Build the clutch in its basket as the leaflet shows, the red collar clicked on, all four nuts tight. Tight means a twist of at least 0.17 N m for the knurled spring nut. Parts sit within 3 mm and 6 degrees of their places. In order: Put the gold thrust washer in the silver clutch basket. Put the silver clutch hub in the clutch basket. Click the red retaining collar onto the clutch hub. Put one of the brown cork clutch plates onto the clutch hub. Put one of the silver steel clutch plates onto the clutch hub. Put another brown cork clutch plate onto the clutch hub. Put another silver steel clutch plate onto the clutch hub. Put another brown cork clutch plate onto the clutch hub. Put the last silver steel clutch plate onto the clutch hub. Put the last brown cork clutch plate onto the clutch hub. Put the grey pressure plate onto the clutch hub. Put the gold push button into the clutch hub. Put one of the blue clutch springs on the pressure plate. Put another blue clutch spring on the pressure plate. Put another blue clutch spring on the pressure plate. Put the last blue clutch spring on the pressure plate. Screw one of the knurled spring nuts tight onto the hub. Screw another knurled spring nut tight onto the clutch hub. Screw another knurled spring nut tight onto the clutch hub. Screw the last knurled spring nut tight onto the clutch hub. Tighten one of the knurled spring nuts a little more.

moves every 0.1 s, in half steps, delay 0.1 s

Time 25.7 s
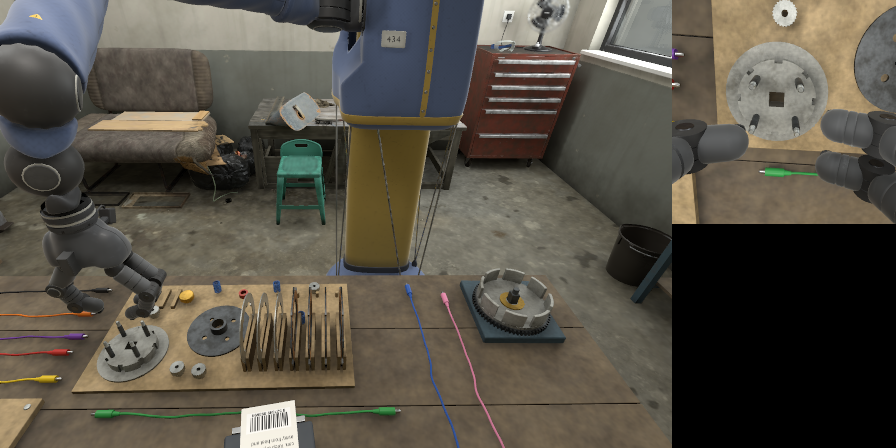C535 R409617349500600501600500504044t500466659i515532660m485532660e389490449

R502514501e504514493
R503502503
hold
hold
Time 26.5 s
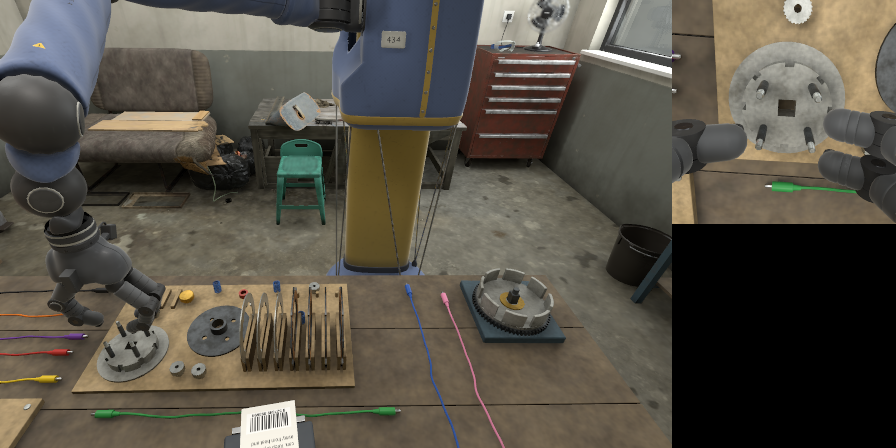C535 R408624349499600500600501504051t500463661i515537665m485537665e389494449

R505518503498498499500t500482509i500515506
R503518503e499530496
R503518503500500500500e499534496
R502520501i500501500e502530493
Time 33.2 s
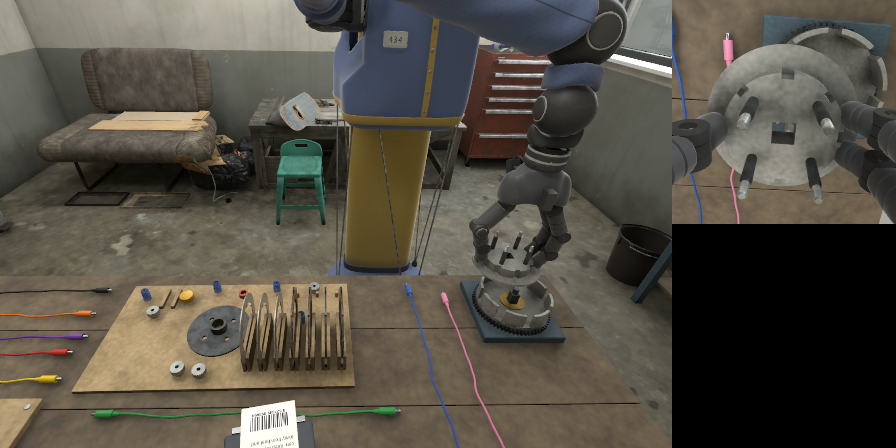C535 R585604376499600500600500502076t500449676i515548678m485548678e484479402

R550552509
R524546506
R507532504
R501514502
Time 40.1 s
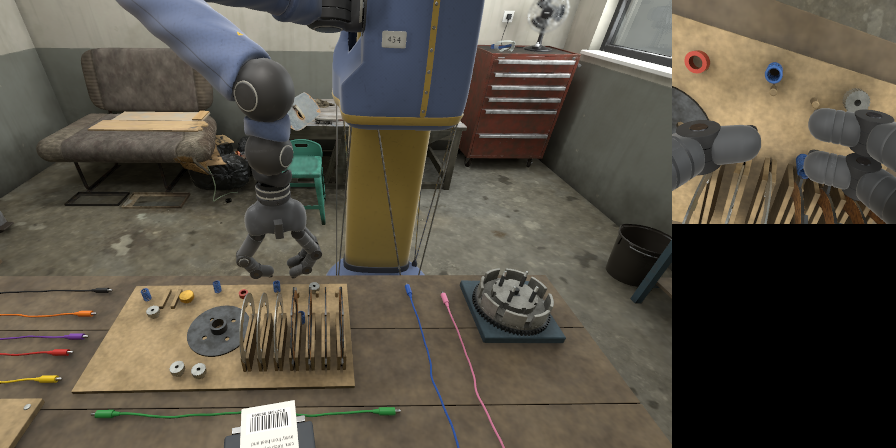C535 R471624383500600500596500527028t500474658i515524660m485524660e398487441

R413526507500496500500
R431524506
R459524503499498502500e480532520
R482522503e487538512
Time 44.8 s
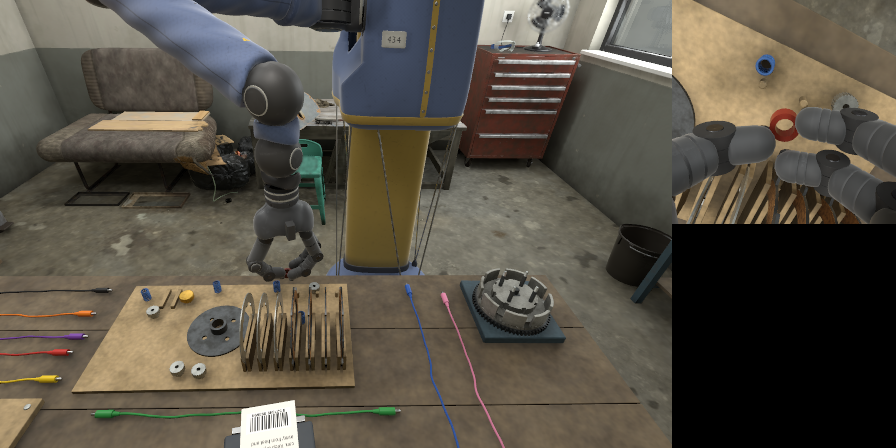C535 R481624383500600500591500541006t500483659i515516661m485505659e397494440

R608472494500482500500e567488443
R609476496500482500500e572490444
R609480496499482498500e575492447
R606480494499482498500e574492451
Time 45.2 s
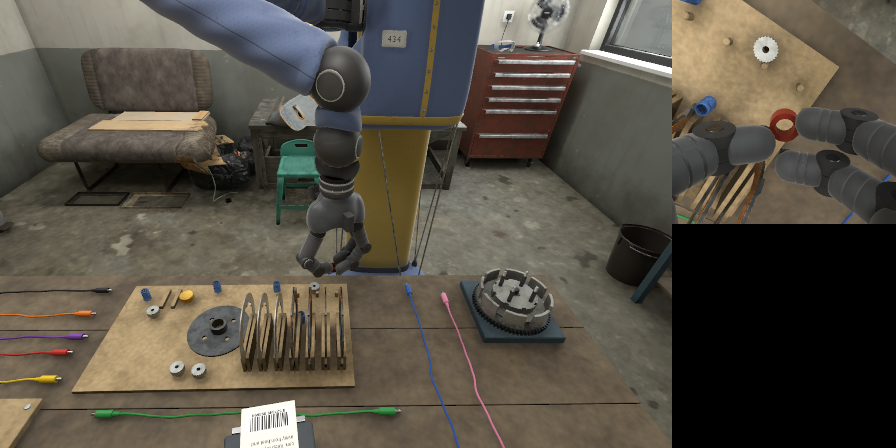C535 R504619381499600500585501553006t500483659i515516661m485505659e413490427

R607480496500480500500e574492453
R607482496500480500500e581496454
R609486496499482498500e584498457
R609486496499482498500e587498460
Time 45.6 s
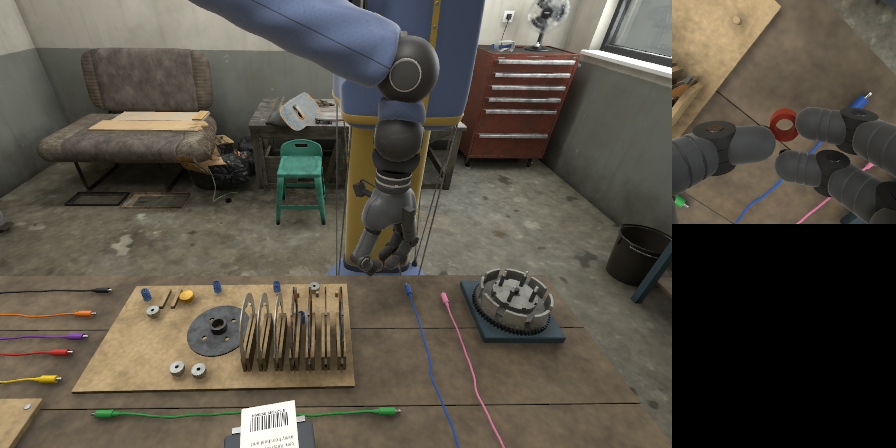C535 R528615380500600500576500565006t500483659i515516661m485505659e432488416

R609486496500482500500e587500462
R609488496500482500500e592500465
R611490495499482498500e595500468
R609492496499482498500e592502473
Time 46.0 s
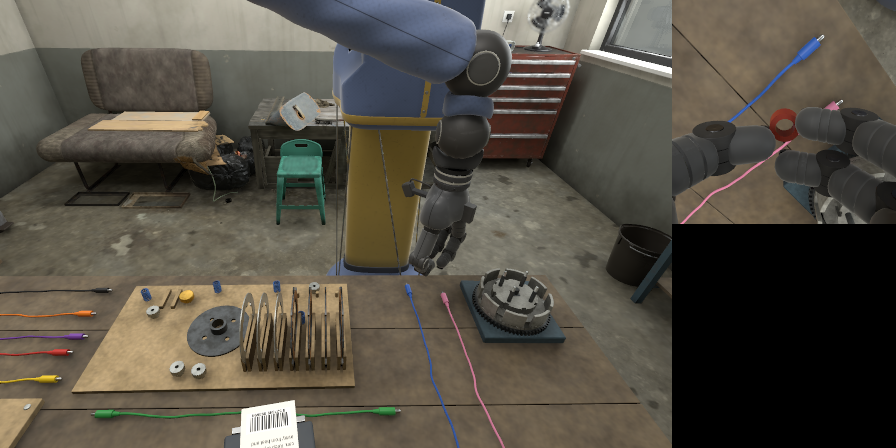C535 R552613379500600500566500575006t500483659i515516661m485505659e453487407

R607492496499484498500e595504477
R609494496500486500500
R609496496498486501500
R606500494498486499500
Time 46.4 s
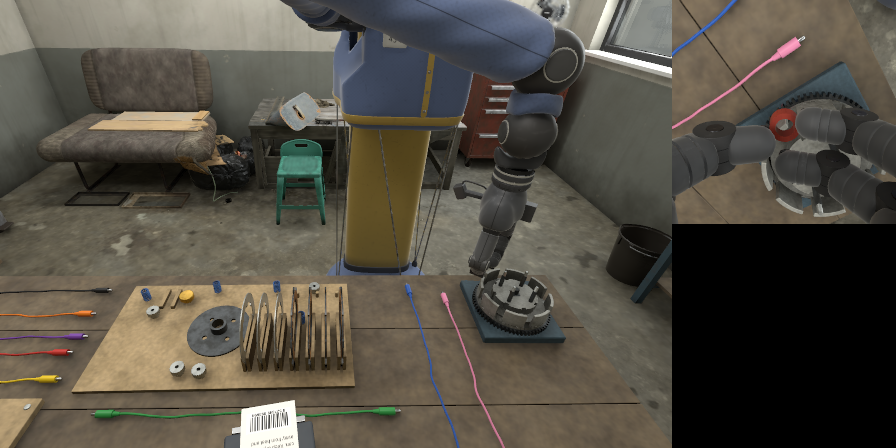C535 R576612378500600501556500583006t500483659i515516661m485505659e475486402

R595506497499490498500
R576512498500494500500e573512495
R548518500498496499500
R523520500498498499500
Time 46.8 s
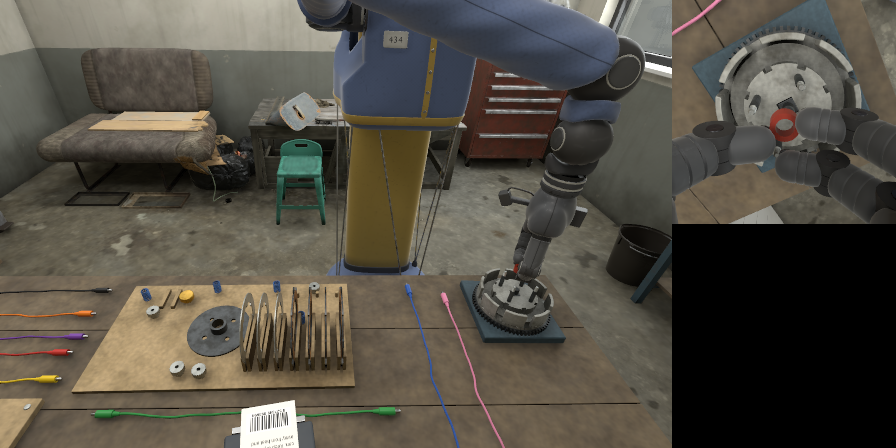C535 R595615377500600501550499586006t500483659i515516661m485505659e495489400

R504514501
hold
hold
R503496503
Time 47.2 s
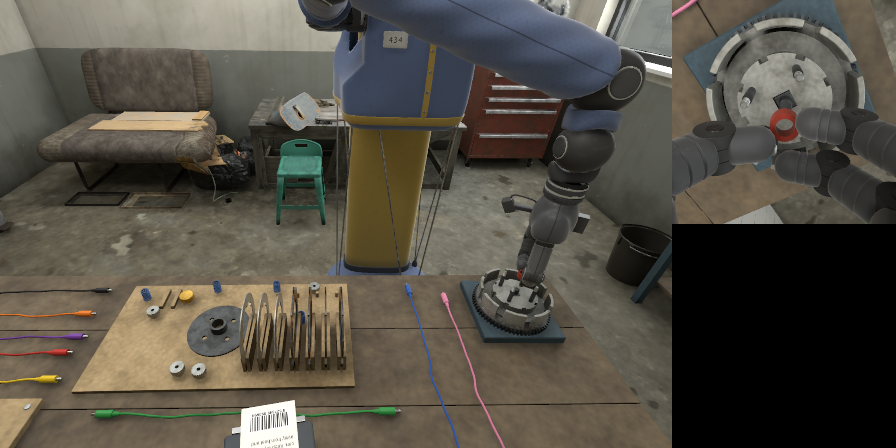C535 R596617376500600500550500587006t500483659i515516661m485505659e497491400

hold
hold
R502508501
R502518501502500501500
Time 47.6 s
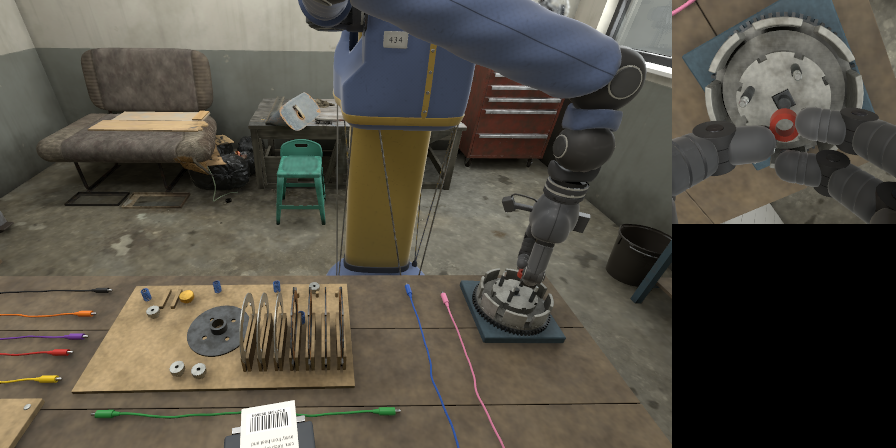C535 R596617376500600500550500587006t500483659i515516661m485505659e497491400

R502522501504500501500
R501522502
R501520502
R501518502500500500500
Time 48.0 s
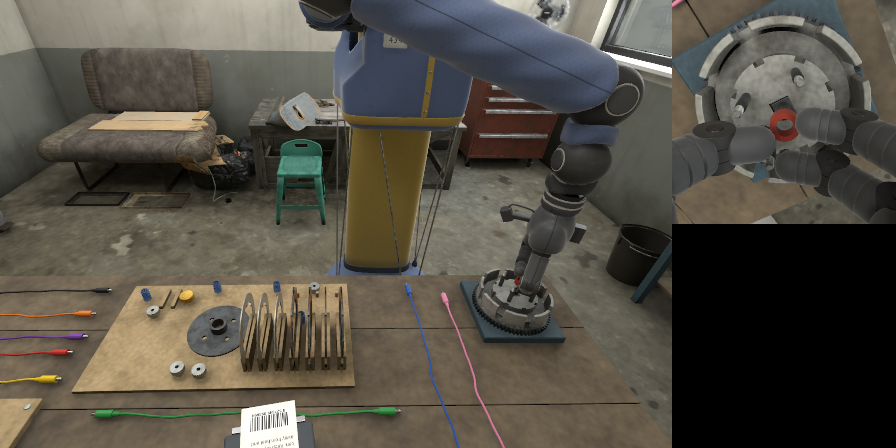C535 R596623377500600502550498587006t500483659i515516661m485505659e498494399

R502518501
R502518501
R501516502t500503499i500494497
R501514502
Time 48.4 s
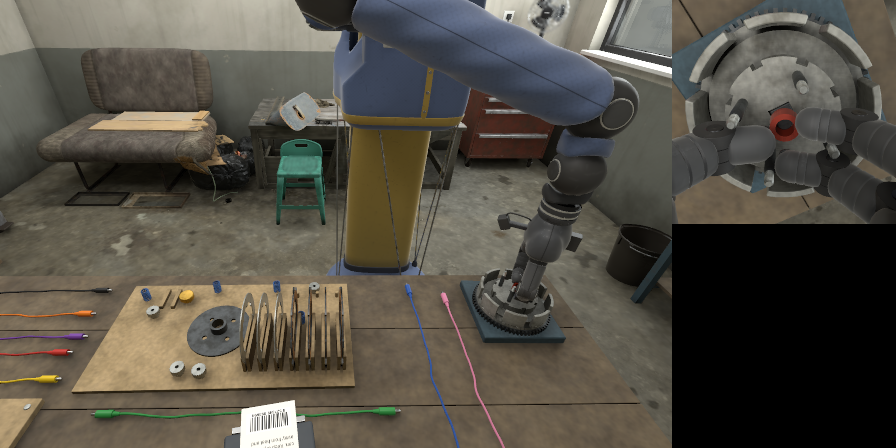C535 R596627377500600503550498587006t500483659i515516661m485505659e499498399

hold
hold
hold
R502500501t500505497i500493496m500498499
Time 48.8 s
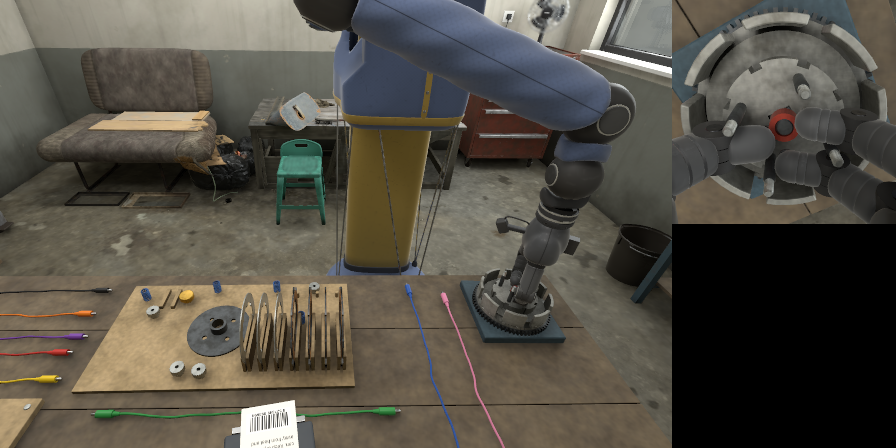C535 R596629377500600502550498587006t500483659i515516660m485505659e499499399

R502502501t500511494i500488494m500493497
Rt500518489i500482490m500488493
R502504501t500521487i500480488m500487492
R501508502t500521486i500478487
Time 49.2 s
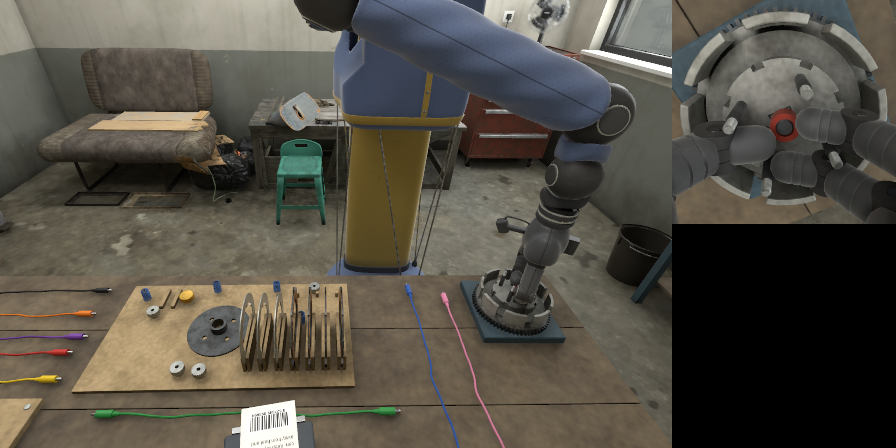C535 R596629377500600502550498587004t500483659i515517660m485502658e499499399

R502512501
R502518501
R502524501t500522485i500480489m500488492
R502530501
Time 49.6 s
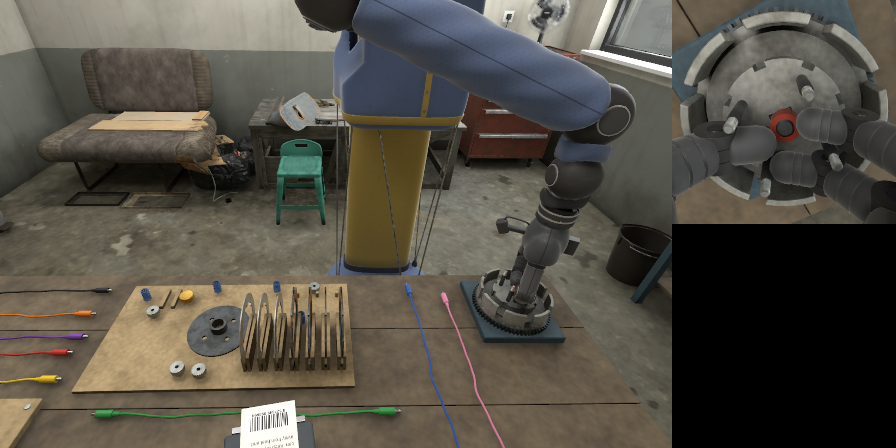C535 R596629377500600502549498587004t500483659i515517660m485502657e500499399

R502534501
R502536501
R502538501
hold
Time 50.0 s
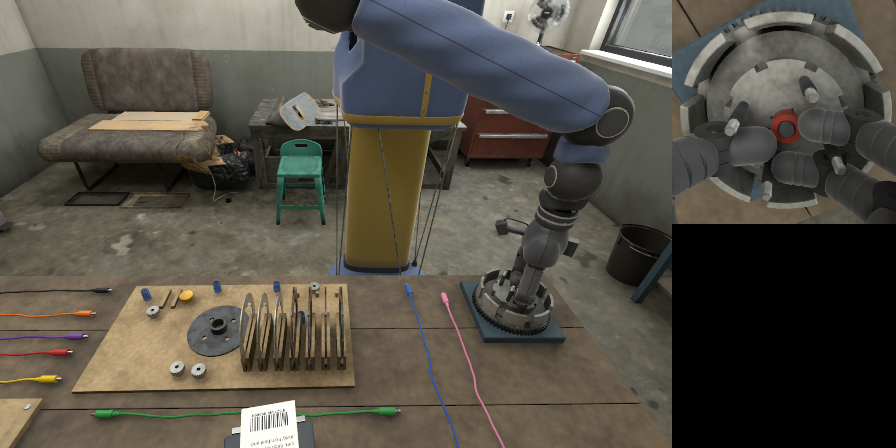C535 R596630376500600502549498587004t500484657i515518659m485503657e500500399

R503534503502502499500t500521488i500479492
R503524503
R503514503e500502500
R503506503e500500500
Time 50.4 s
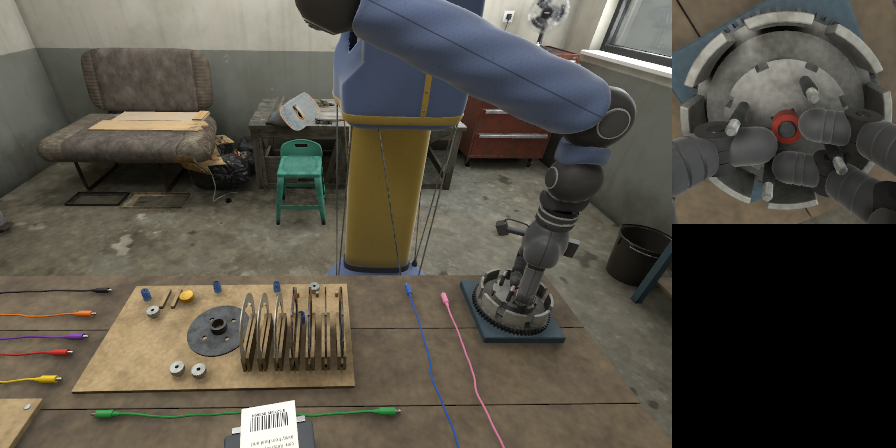C535 R596630376500600503549497587004t500484657i515518659m485503658e500500399

R503498503
R503496503
R503496503
Rt500521486i500478489m500486490
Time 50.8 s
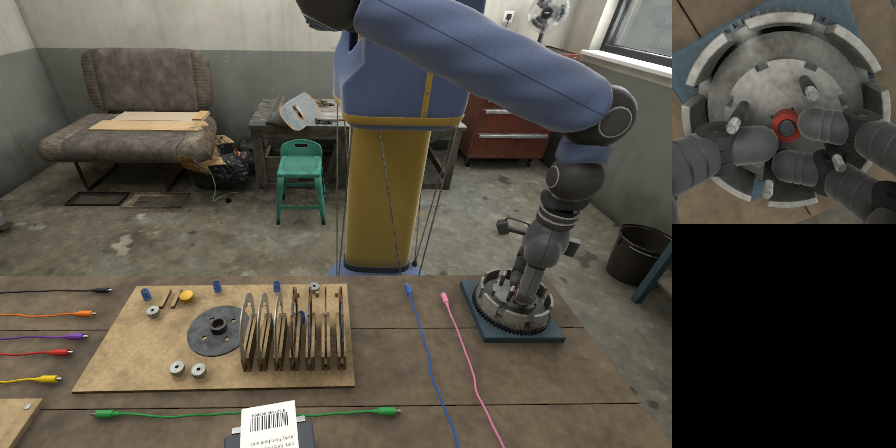C535 R596629376500600503549497587003t500485659i515518661m485503659e500499399

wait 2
R503496503t500518487i500481490m500489492
Rt500515490i500484492m500492494
R503494503t500512492i500487494m500495496
Rt500509494i500489495m500497497
Rt500508495i500491496m500498498
R503492503t500507496i500492496m500499499
Rt500506496
Ri500493497m500500499
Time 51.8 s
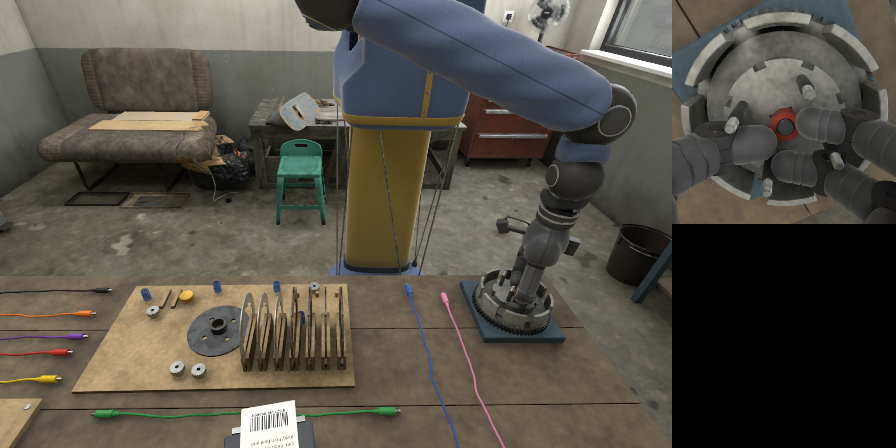C535 R596629376500600503550497587004t500484660i515516661m485503659e499498399

Rt500506496i500494497m500501500
hold
Rt500505496
R502492501t500504497i500496498
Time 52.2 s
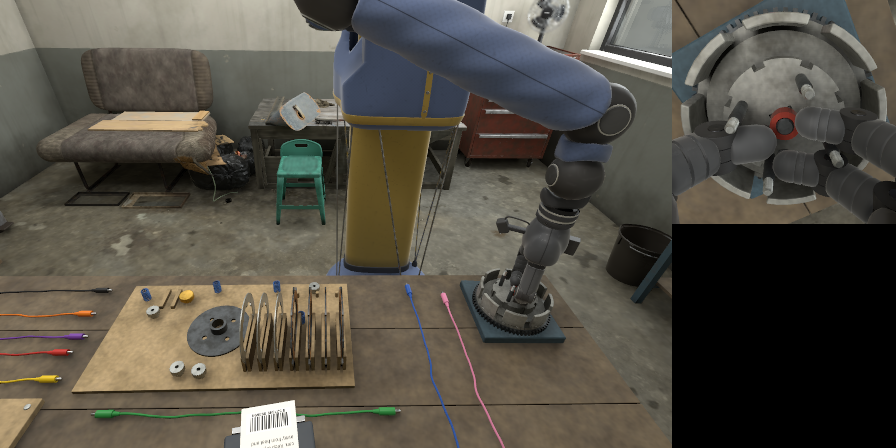C535 R596628376500600503550497587004t500483660i515516662m485504659e499498399

R502478501t500501499i500499499
R501462502t500499500i500501500m500501500
R501452504t500496501i500504501m500502500
R499452504t500491500i500509500m500515500
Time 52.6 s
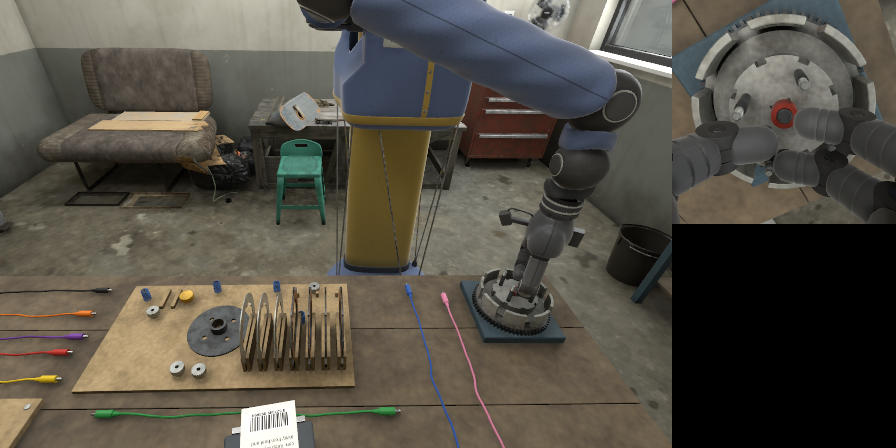C535 R596623376500600503550497587004t500484659i515516661m485504659e498496399

R488456507t500490499i500510499m500519501
R474462513t500494499i500506499
R462476521i500502499
R455486525e460484505
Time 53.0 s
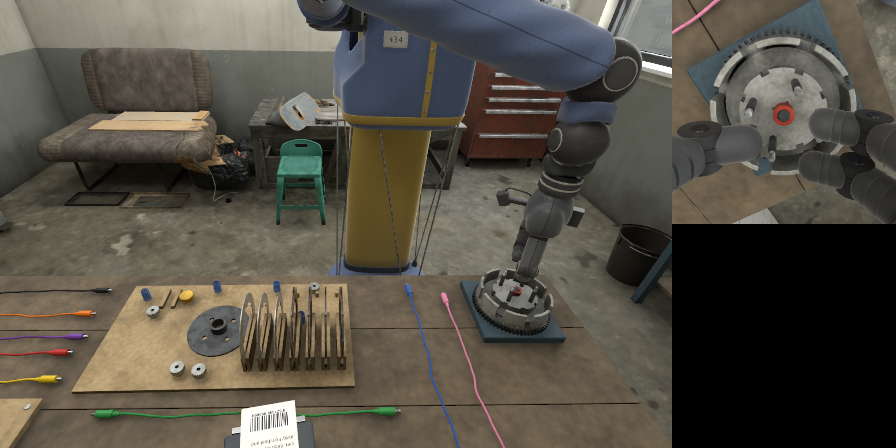C535 R592614378500600503550498587027t500474659i515525661m485522660e494490400

R462492521e464492504
R473494515e478500502
R486498510
hold
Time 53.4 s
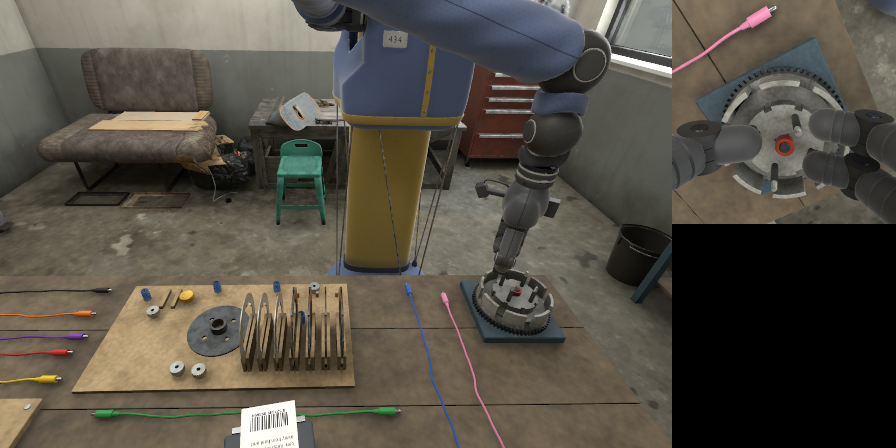C535 R584613382500600503550498587027t500474659i515524660m485524660e485487400

hold
hold
Rm500501500
Rt500493507i500507507m500508507
Rt500474518i500528518m500528518
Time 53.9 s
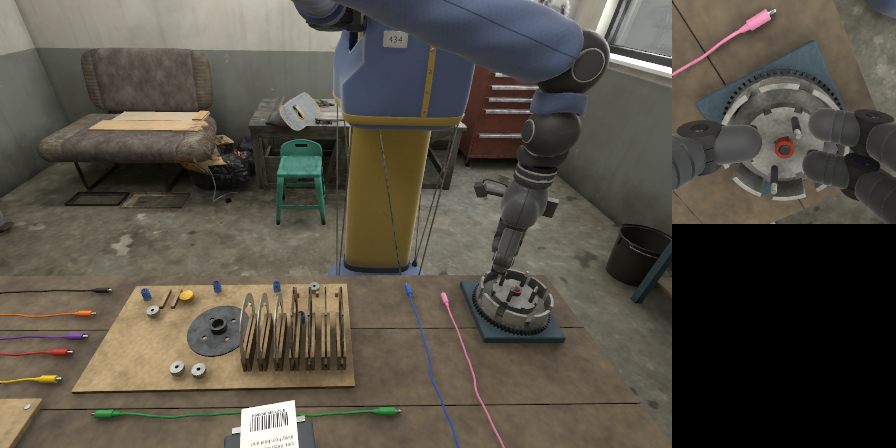C535 R584613382500600503550497587027t500474659i515524660m485524660e484487401

Rt500449519i500551519m500551519
Rt500445510i500556510m500556510
hold
Rt500481497i500518497m500519497
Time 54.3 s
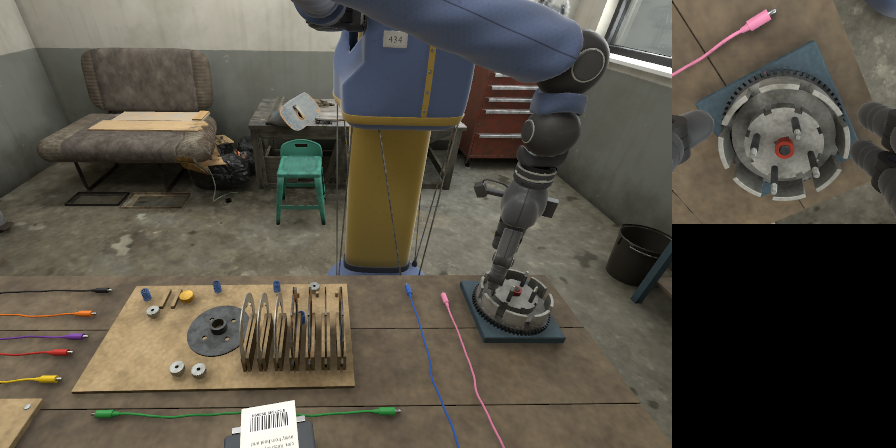C535 R584613382500600503550497587122t500427680i515572681m485572681e484487401

Rt500493498
hold
R501496502t500503500i500497500m500497500
R494490502501496502500t500512500i500489500m500488500
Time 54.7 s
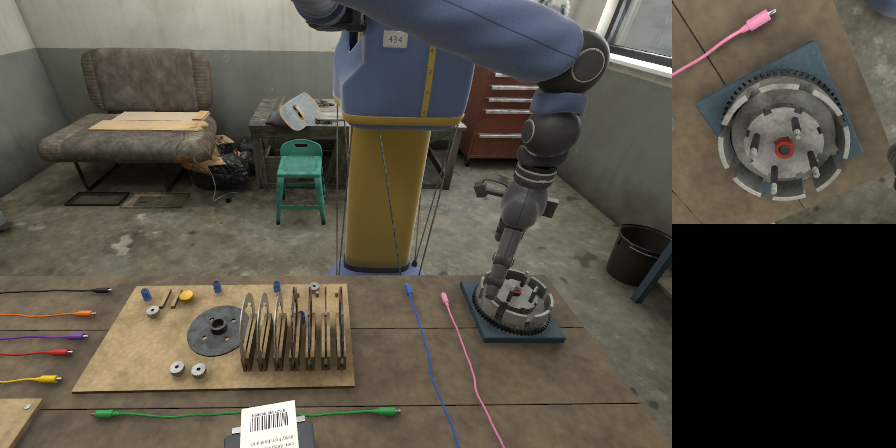C535 R584613382500600503550497587152t500409677i515590678m485590678e484487401

R489484499501494502500i500489500
R487480497499494502500t500510499i500490499m500490499
R485480498499494502500t500507499i500490499m500490499
R479480497499488504500t500506500i500489500m500489500
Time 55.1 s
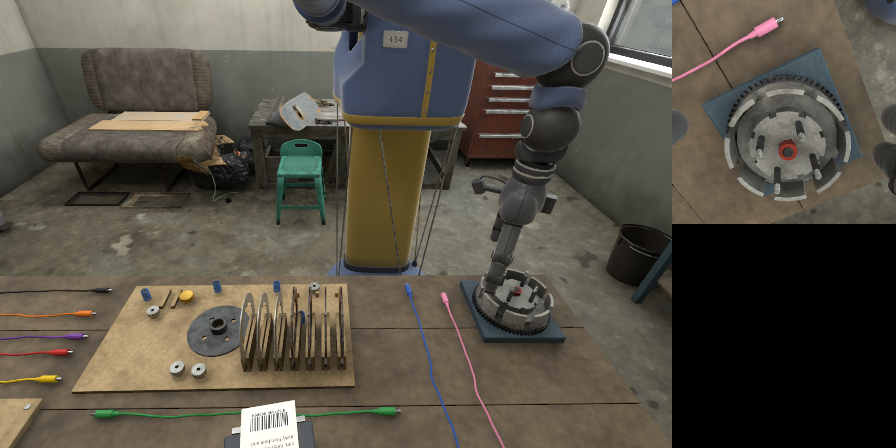C535 R581610382499600503547498588134t500421677i515578679m485578679e483485401

R472482497499482504500t500506500i500488500m500488500
R468484498500478506500t500507500i500488500m500488500
R468484496500478506500t500507500i500489500m500489500
R470484496500476506500t500507500i500488500m500488500e503458510
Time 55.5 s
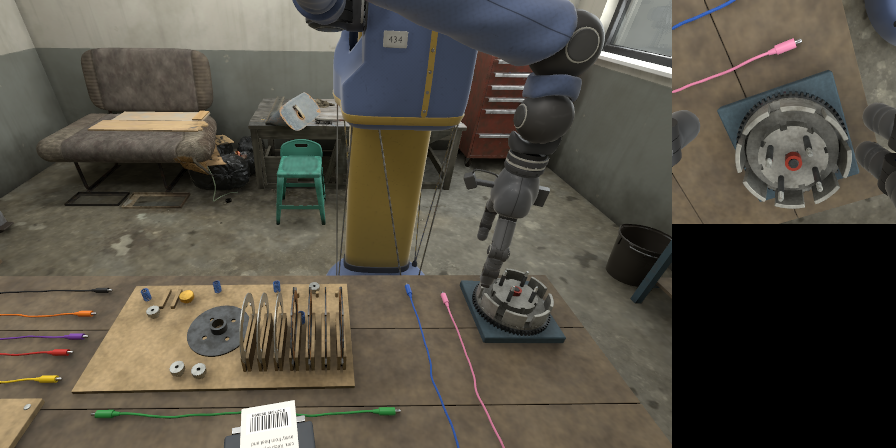C535 R575607381495600502535500594112t500429677i515563678m485563678e481480402

R470488496500476506500t500508500i500488500m500488500e516440514
R472486497500476506500t500509500i500488500m500488500e507454512
R470488498500476506500t500509500i500488500m500488500e500476508
R470490496500476506500t500510500i500488500m500488500
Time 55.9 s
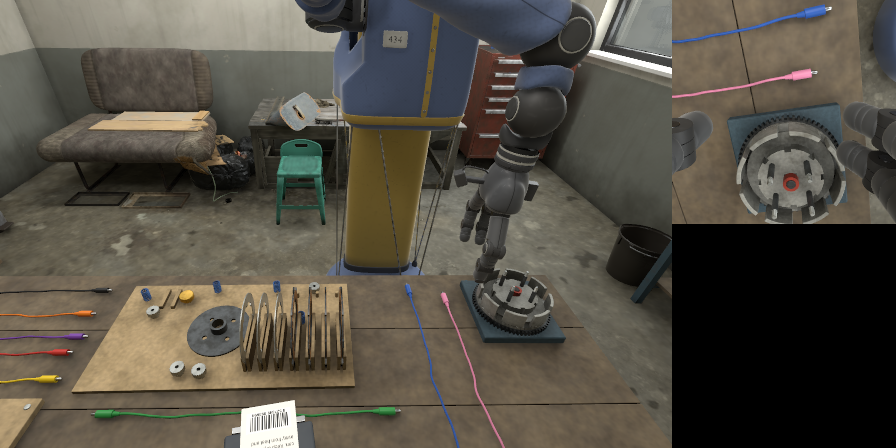C535 R568604379491600501517501598088t500439677i515549678m485549678e481469405

R470492496500476506500t500509500i500488500m500488500
R472492497500476508500t500510500i500488500m500488500
R474490497500476508500t500511500i500488500m500488500
R477490498498476507500t500512500i500488500m500488500
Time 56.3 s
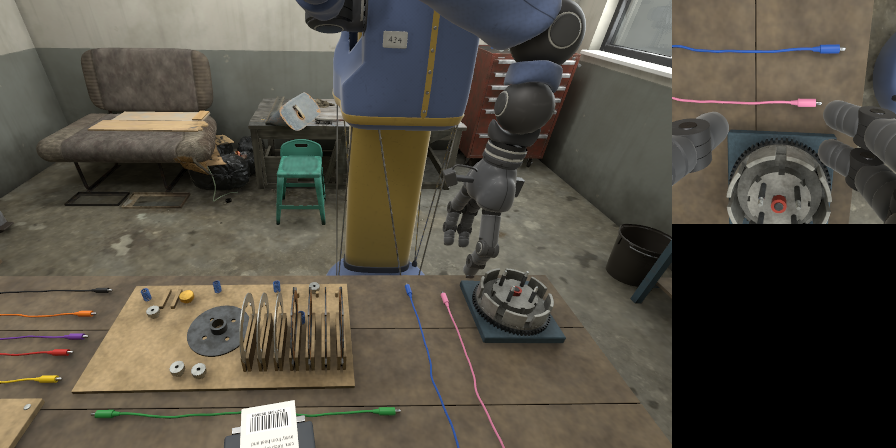C535 R560603378486599498499501600063t500450677i515535678m485535678e480465407

R475492498498476507500t500512500i500488500m500488500
R475494498500474506500t500512500i500487500m500487500
R474494497500476506500t500513500i500494500m500494500
R474494497500476506500t500513500i500494500m500494500
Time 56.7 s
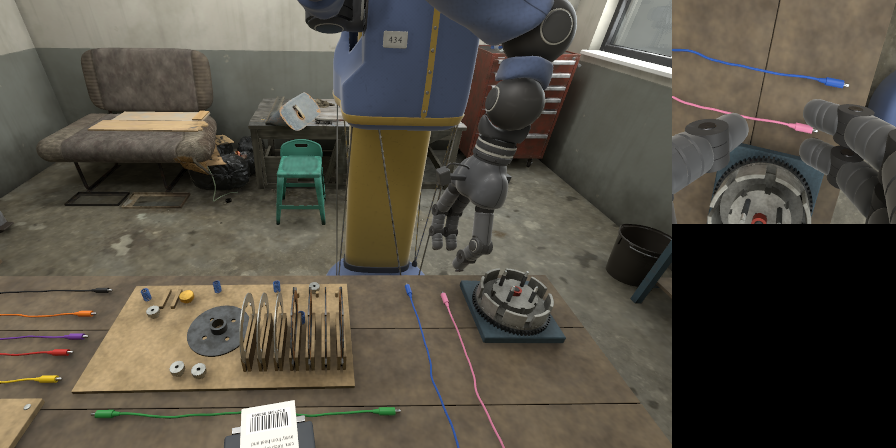C535 R554601377483598495479502598034t500465677i515521678m485521678e479461408

R477494498500476506500t500513500e502484506
R477494498500476506500t500503499i500496499m500496499e500484506
R475492498498476507500t500512495i500489496m500489496e488502501
R475492498498476507500t500503499i500498499m500498499e484506500
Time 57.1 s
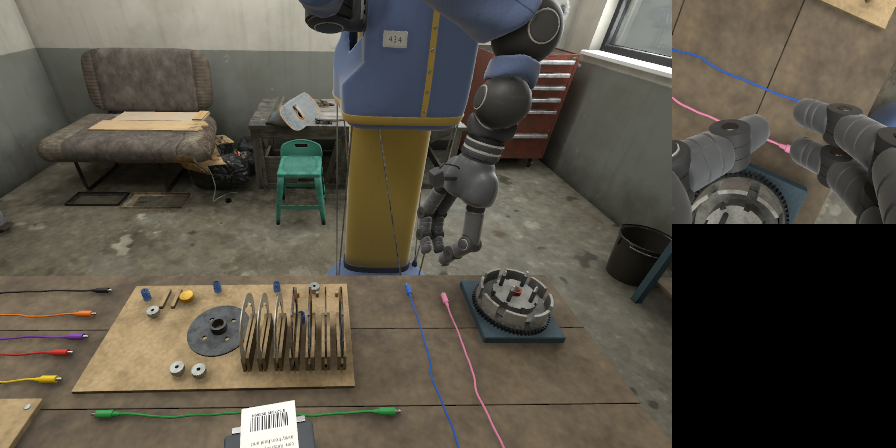C535 R548601375480597491461500592014t500479677i515515678m485515678e478457410

R474494497500474506500t500511497i500494498m500494498
R474494497500474508500t500515494i500491496m500491496
R475496498500476508500t500497501i500503501m500504501
R477496498500476506500t500494504i500508503m500508503
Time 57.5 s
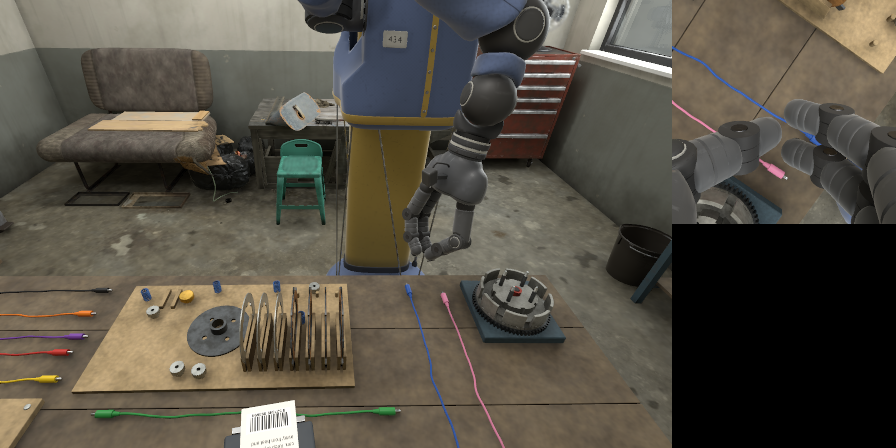C535 R542599374477596486444499583000t500490673i515507675m485507675e475455411

R477494498498476507500t500492505
R474494497498476507500
R474496497500476506500
R472496497500476506500
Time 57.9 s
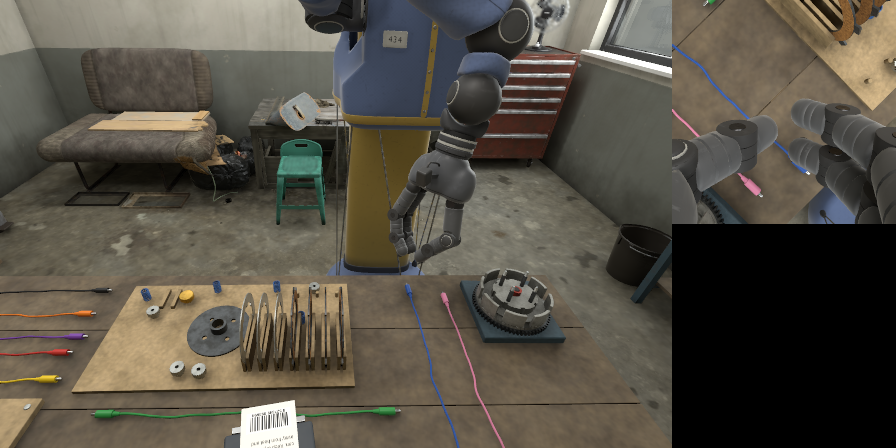C535 R536599373475595481429496571009t500484677i515515678m485515678e473453413

R472494497500476506500
R474494497500476506500
R473496499500476506500e470506504
R472496497498476507500e466508505
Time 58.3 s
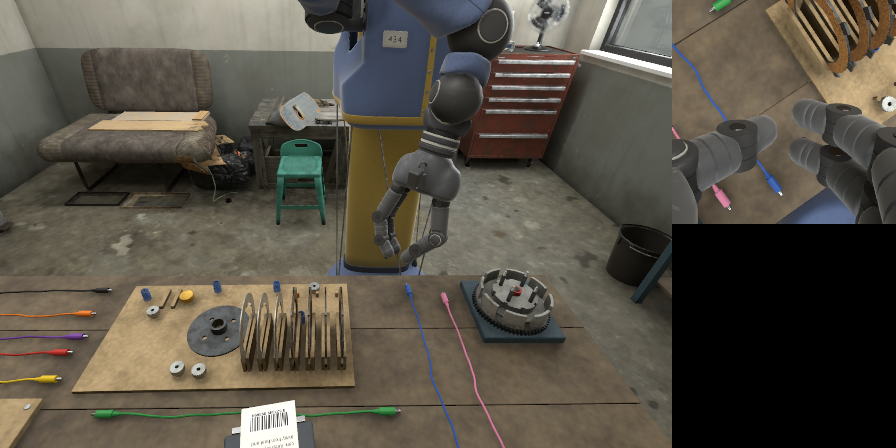C535 R529599372475594476418493556009t500483677i515515678m485515678e468451415

R472498495498476507500e469504506
R470496496500476506500e456516506
R468496496500476506500e443530503
R468498496500476506500e448524506
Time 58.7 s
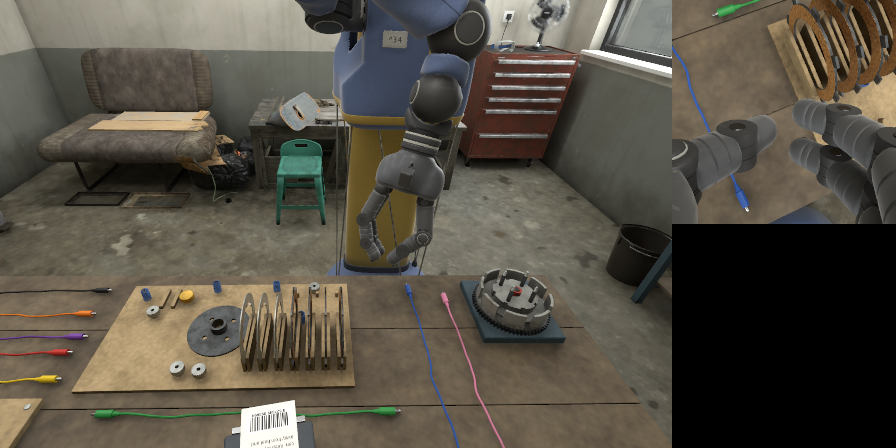C535 R522598370476593471409489540009t500483677i515515678m485515678e460452416

R465500495500476506500
R467500494500476506500
R469500494498478507500e453522509
R472500495497482505500e442540507
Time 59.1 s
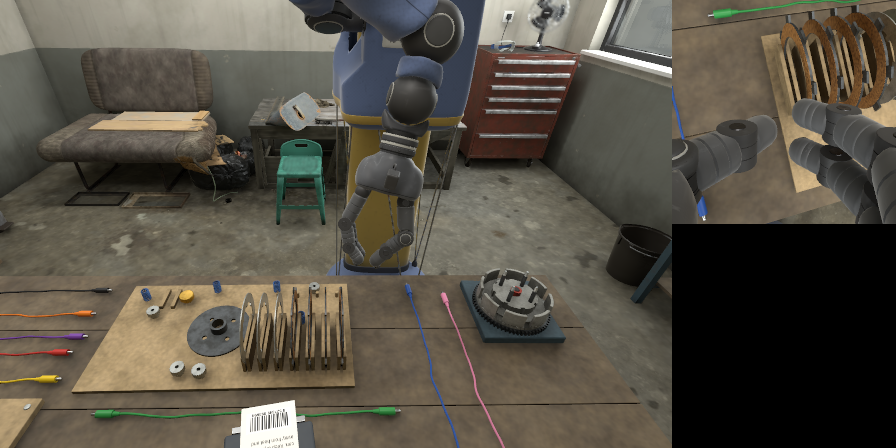C535 R515599368478592467404485522009t500483677i515515678m485515678e450454418

R471504493499482504500e446534508
R471504493499484504500
R478504494499486504500
R486506495
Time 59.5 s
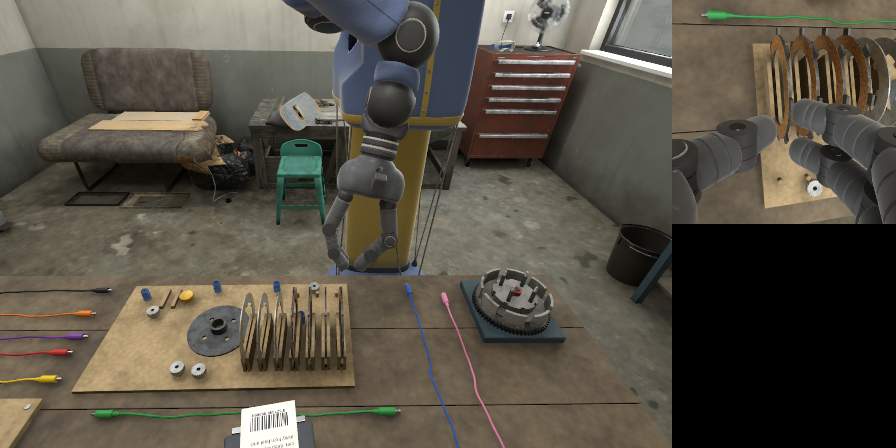C535 R508600366480591463402482509009t500483677i515515678m485515678e440459420

R493508498501496502500
R497510497
R497510495
hold
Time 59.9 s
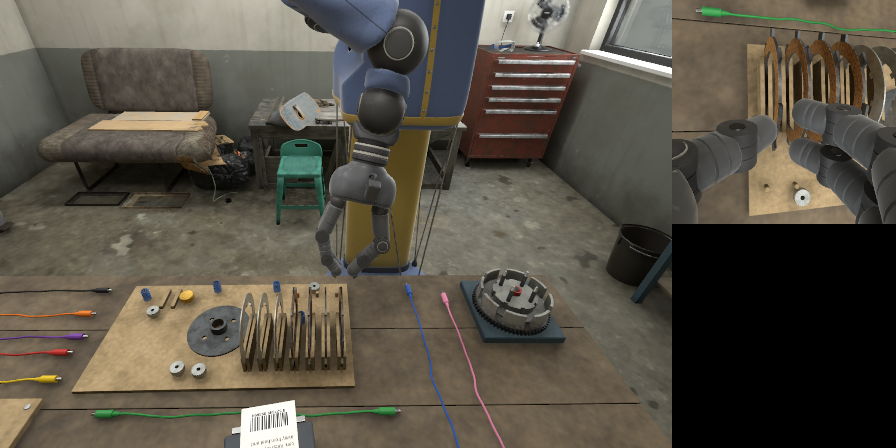C535 R505602365480590462402480504009t500483677i515515678m485515678e438461421

hold
hold
hold
hold
hold
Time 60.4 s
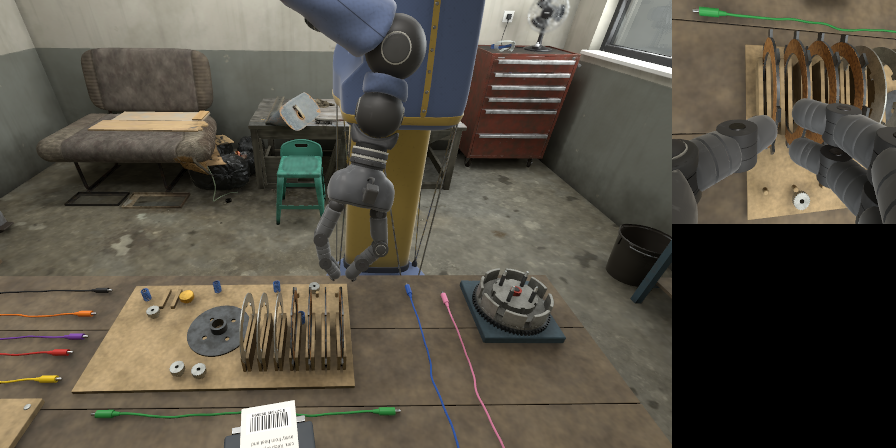C535 R505603364480590462402480504009t500483677i515515678m485515678e437462421

R503512495e484534494
R504526491e477560490
R501530489502500499500e483554490
R502524491e495534491
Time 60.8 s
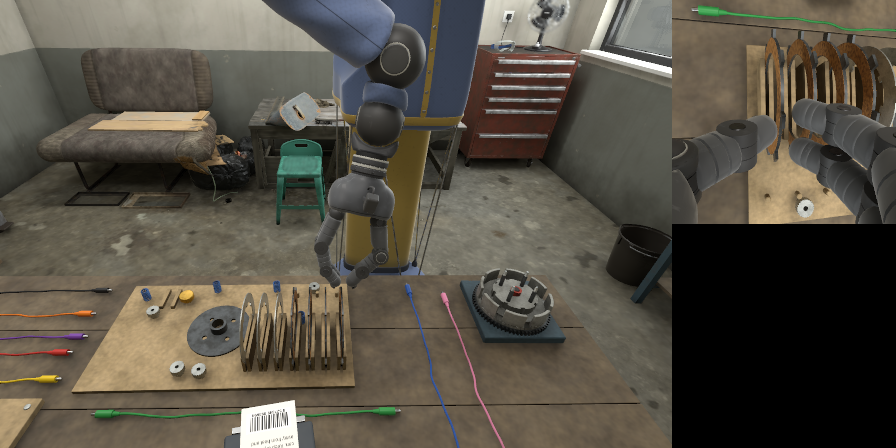C535 R505607363480591463402480504009t500483677i515515678m485515678e435468419

R502518493e497518495
R503514497
R503514497
R501512496
